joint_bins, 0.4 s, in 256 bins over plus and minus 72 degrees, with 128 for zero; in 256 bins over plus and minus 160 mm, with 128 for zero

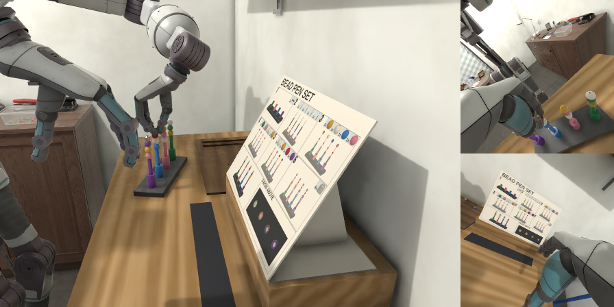R joints 67 85 -75 136 -136 60 -118, 489 -348 289, 0 0 -100, 100 0 0, 119, tips 21 -14 152, 30 130 154, 6 130 155. L joints 84 38 -100 101 109 -93 -121, 486 138 175, -1 -1 -100, 100 -5 -1, 0, tips 24 -50 152, 34 -72 155, 8 -61 151. Torso joints 565. Base. Camera 720 -845 482, -1 93 -37, 100 1 -1

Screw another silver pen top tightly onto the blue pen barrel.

128 128 128 128 128 128 128 255 128 128 128 128 128 128 128 128 128 133 120 120 134 112 114 93 0 129 128 129 128 128 129 128 129 128 128 128 128 128
